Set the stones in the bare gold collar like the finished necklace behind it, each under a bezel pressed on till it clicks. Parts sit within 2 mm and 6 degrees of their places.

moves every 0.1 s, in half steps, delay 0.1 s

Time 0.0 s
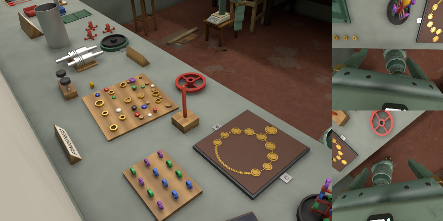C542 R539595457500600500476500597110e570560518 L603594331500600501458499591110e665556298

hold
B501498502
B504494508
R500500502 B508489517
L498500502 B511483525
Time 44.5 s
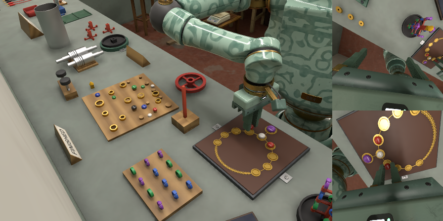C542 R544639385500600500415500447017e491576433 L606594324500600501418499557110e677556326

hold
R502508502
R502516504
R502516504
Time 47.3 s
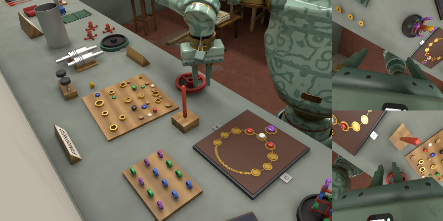C542 R508623418500600500400500498025e484569486 L606594324500600501418499557110e677556326

R392512528502530500500
R391516518500532502500
R390524510500532502500
R391532504502532502500
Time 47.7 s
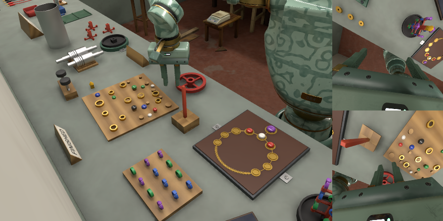C542 R489626422501600500402501517025e486571494 L606594324500600501418499557110e677556326

R401540499502530502500
R418548497500530502500
R442550497500528502500
R470544499500524502500
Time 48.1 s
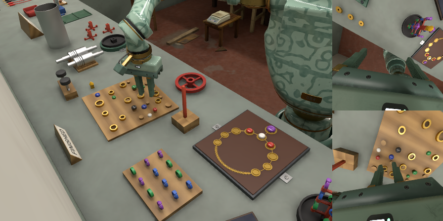C542 R470635421501600500408501539025e486573492 L606594324500600501418499557110e677556326

R490534501500516502500
R498522502500508502500
R500512500
R500504500
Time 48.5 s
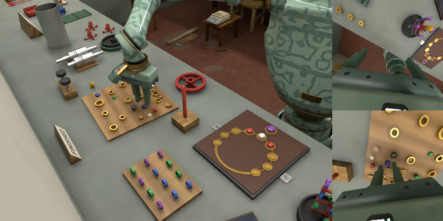C542 R467641421500600500412500548025e485575490 L606594324500600501418499557110e677556326

hold
hold
R500510500
R500520500
R500520500
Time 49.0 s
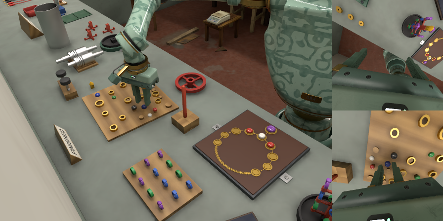C542 R467643421500600500412500548025e485576490 L606594324500600501418499557110e677556326

R502514500
R502510500
R500506500
R500502500
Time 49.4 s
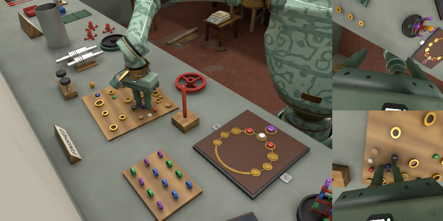C542 R467646421500600500412500548025e485576489 L606594324500600501418499557110e677556326

hold
hold
R502500502500500500488
hold
R500500500
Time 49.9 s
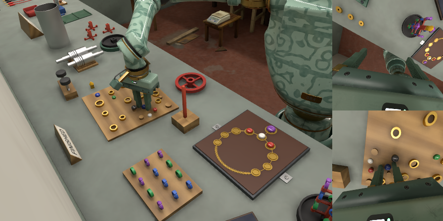C542 R467646421500600500412500548022e485577489 L606594324500600501418499557110e677556326

R500498500500500500493
R500492500
R500482500
R504466496500498500504
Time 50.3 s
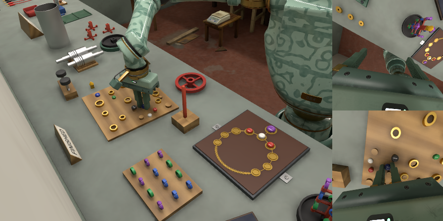C542 R467645421500600500412500548017e485576489 L606594324500600501418499557110e677556326

R510448487500494500500
R522440468500492500500
R535438444500490500500
R546444429500488500500
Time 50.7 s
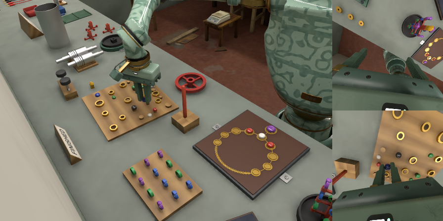C542 R470635416500600500410500544017e484574488 L606594324500600501418499557110e677556326

R553454422500486500500e490472428
R558464418500486500500
R562470418500486500500
R567478421498486498500
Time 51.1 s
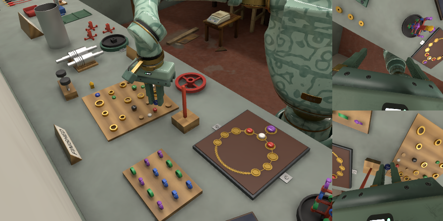C542 R483625397499600501406499533017e482568469 L606594324500600501418499557110e677556326

R571482424498486500500
R575488428500486500500
R580492433500488500500
R585496439498488500500
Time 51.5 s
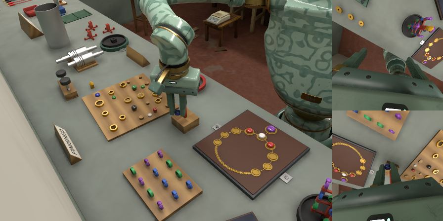C542 R497623383500600501403499525017e484566456 L606594324500600501418499557110e677556326

R591500446498486500500
R594504452498486498500
R597508459500486498500
R599512465500486500500
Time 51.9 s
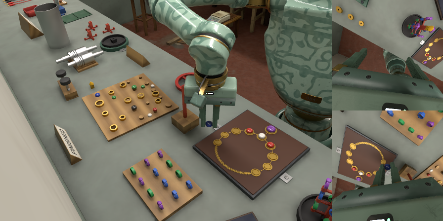C542 R516623372500600500401500515017e488564440 L606594324500600501418499557110e677556326

R600514471500486500500
R599518475498488500500
R601524477498488498500
R593534482500486498500
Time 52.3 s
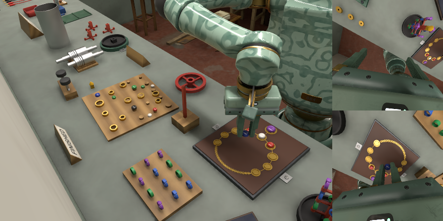C542 R538627366499600500400499506017e496564426 L606594324500600501418499557110e677556326

R580540485500486500500
R559542491498488500500
R533538496498490500500
R510530499
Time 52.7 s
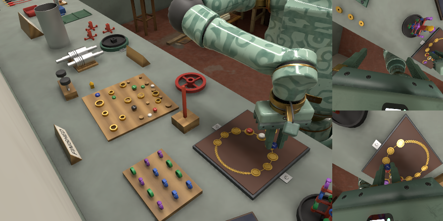C542 R553636363499600500400499495017e504570415 L606594324500600501418499557110e677556326

R502520500
R500510502500498500500
hold
R500500502
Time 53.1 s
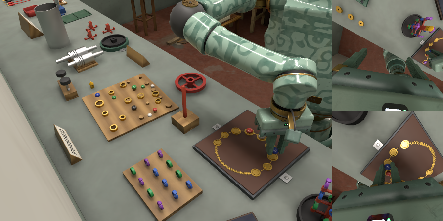C542 R554639363500600500400500494017e505572414 L606594324500600501418499557110e677556326

hold
R500500500
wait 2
R500506502
R500514502
R500516502
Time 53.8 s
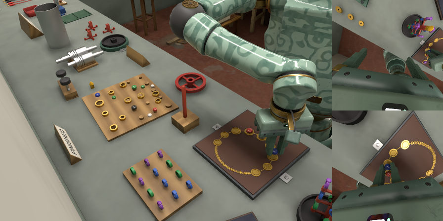C542 R553640363500600500400500494017e505572414 L606594324500600501418499557110e677556326

R500512502
R500508500
R500506500
hold
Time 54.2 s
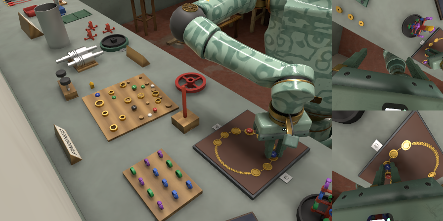C542 R553643363500600500400500494017e504574414 L606594324500600501418499557110e677556326

hold
hold
R502500502500500500510
R502500502500500500508
hold
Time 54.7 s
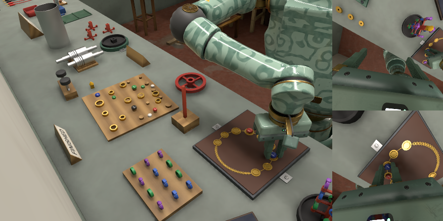C542 R554643363500600500400500494025e505575414 L606594324500600501418499557110e677556326

R500498500
R500492500
R500482500
R489470505
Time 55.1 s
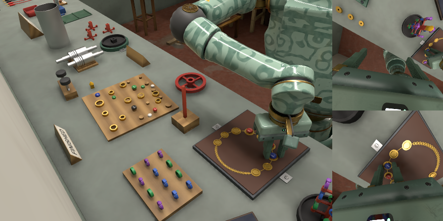C542 R553643363500600500400500494025e505574414 L606594324500600501418499557110e677556326

R471458509500502500500
R446456514
R421460521500502500500
R402468527500504500500
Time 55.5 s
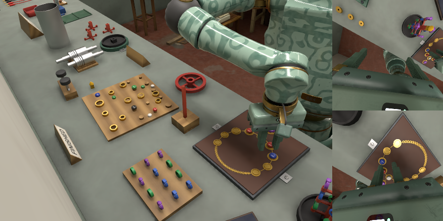C542 R545634365500600500400500495025e498568422 L606594324500600501418499557110e677556326

R396474530
R396480532502504500500
R396484532
R397486535500502500500
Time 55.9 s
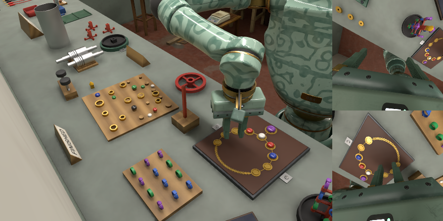C542 R523629371500600500400500498025e489567437 L606594324500600501418499557110e677556326

R397488537500504500500
R399490541
R400492545
R402494547500504502500
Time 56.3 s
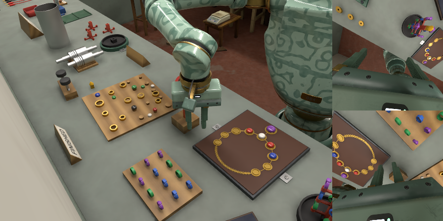C542 R501627379501600500400501499025e484568451 L606594324500600501418499557110e677556326

R402496551
R403498553500504500500
R407498558500504500500
R410500562
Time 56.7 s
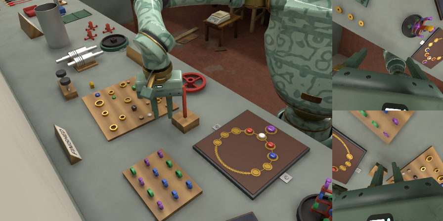C542 R480626389501600499400501502025e482570464 L606594324500600501418499557110e677556326

R412502564502504502500
R414504567
R416506569500504500500
R419508573
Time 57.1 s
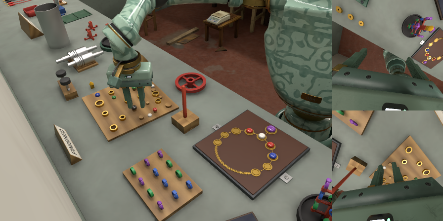C542 R463627401500600500400500504025e482572471 L606594324500600501418499557110e677556326

R421508576500504502500
R423510576
R425514578
R426516580500504500500
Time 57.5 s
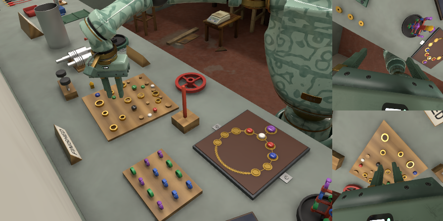C542 R446629417500600500400500506025e483574480 L606594324500600501418499557110e677556326

R428520580
R433524575502504502500
R442530566502504502500
R458534550
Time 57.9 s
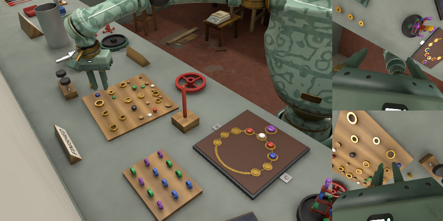C542 R431633434501600500400501509025e483576483 L606594324500600501418499557110e677556326

R477534528500502502500
R491528509
R498518502
R500510498
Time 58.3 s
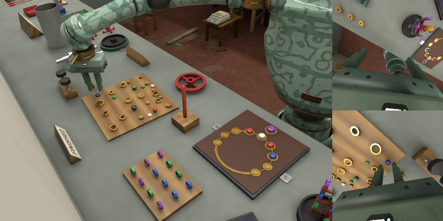C542 R424640441500600500401500510025e483579482 L606594324500600501418499557110e677556326

hold
hold
R502500500
hold
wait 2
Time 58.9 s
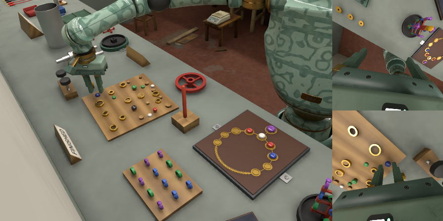C542 R424642441500600500401500510025e483579482 L606594324500600501418499557110e677556326

R500506500
R500512502
R500514502
R500512502
R500510500
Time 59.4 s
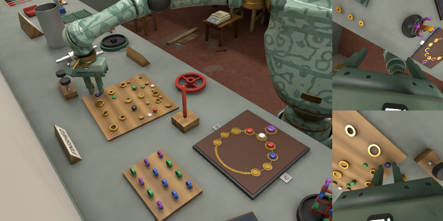C542 R424644441500600500401500510025e483580482 L606594324500600501418499557110e677556326

R500506500
hold
hold
hold
R502500500500500500488
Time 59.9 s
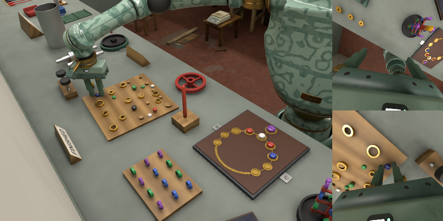C542 R424646441500600500401500510025e483581482 L606594324500600501418499557110e677556326

hold
R502500502500500500493
hold
R500494502
R500482500
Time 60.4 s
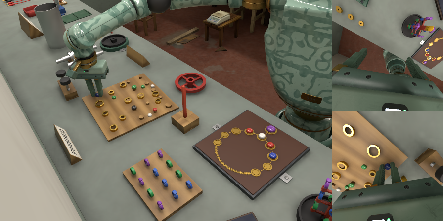C542 R424646441500600500401500510016e483581482 L606594324500600501418499557110e677556326

R508466499
R520450498
R543440497
R571440494500502498500
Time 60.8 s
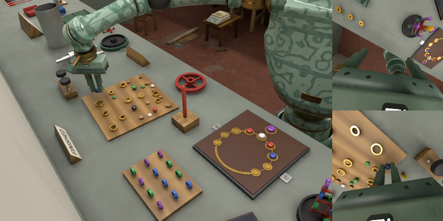C542 R426639440499600500401499510016e484579485 L606594324500600501418499557110e677556326

R592448490
R602456488500502498500
R606466486
R608472484
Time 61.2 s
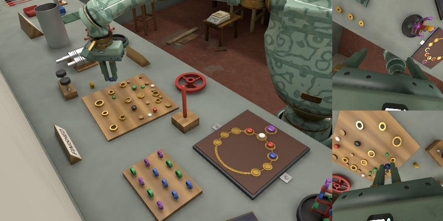C542 R446627438499600500401499512016e488575499 L606594324500600501418499557110e677556326

R609478478
R608484474500502498500
R608488468
R607490464
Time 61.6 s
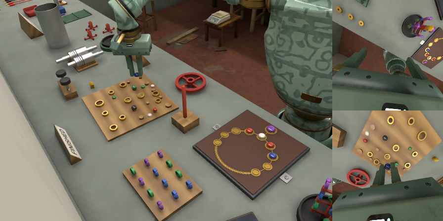C542 R466623434499600500401499513016e490574503 L606594324500600501418499557110e677556326

R605494458e487494474
R604498452e482490462
R601502445500502498500e478488443
R598504439
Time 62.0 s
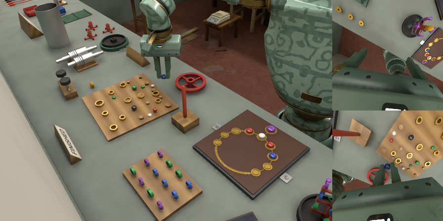C542 R491622425499600500401499513016e486573495 L606594324500600501418499557110e677556326

R594506434
R590510432498502498500
R589514428
R585516425
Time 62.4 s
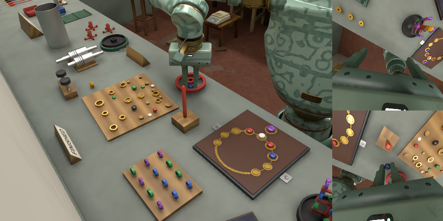C542 R508624413499600500401499515016e483571480 L606594324500600501418499557110e677556326

R583520423
R579524423498502498500
R573532426
R562540435
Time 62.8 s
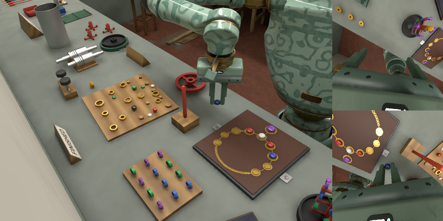C542 R525628397499600500401499515016e483571456 L606594324500600501418499557110e677556326

R546542453
R525538475
R511530491500502500500
R504520498
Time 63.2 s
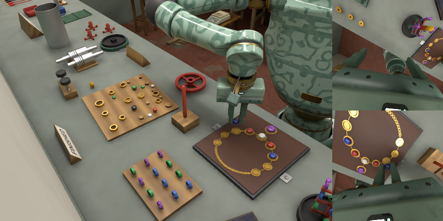C542 R535637387500600500401500516016e487576441 L606594324500600501418499557110e677556326

R502512500
R500506500
hold
hold
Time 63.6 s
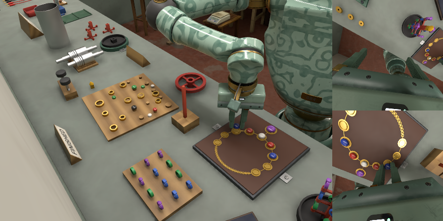C542 R535639387500600500401500517016e488577441 L606594324500600501418499557110e677556326

hold
R502506502
R502514502
R502516502
R502512502
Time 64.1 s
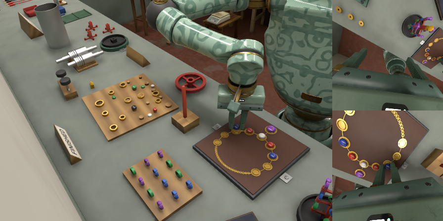C542 R535641387500600500401500517016e488579441 L606594324500600501418499557110e677556326

R502510502
R500506500
R500502500
hold
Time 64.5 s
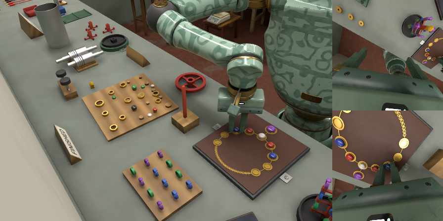C542 R535643387500600500401500517016e488580441 L606594324500600501418499557110e677556326

hold
R500500502500500500510
R500500502500500500507
hold
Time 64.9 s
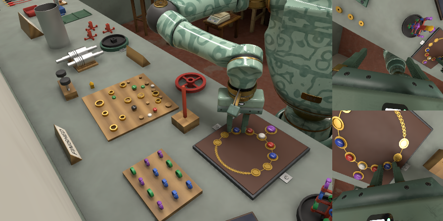C542 R535643387500600500401500517026e488580441 L606594324500600501418499557110e677556326

hold
R500492500
R500480500
R497466506
R492450515500504500500
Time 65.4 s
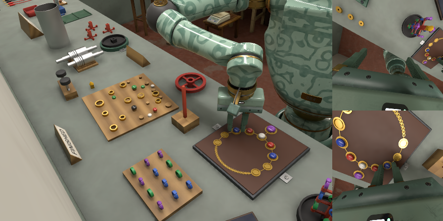C542 R535641387500600500401500517023e487577441 L606594324500600501418499557110e677556326

R478442536500510500500
R459440558500514500500
R445448572500514500500
R437460577500514500500
